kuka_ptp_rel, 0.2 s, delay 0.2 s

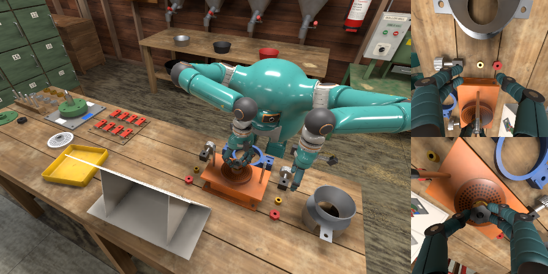R joints 136 43 -87 89 112 -87 -61, 496 -2 137, 0 -1 -100, -71 70 0, 27, tips 0 -23 145, 12 21 146, -12 22 146. L joints 132 74 -85 104 -69 92 58, 495 199 156, 0 0 -100, 100 0 0, 59, tips 0 39 145, 12 -38 147, -12 -37 147. Torso joints 372. Base. Camera 1025 134 726, -68 -34 -66, -44 90 -1

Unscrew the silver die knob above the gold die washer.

R: PTP_REL {A1 -1.01, A2 -0.07, A3 1.65, A4 0.11, A5 -1.06, A6 -1.08, A7 -16.72}
R: GRIP(12.2)
L: GRIP(60.2)
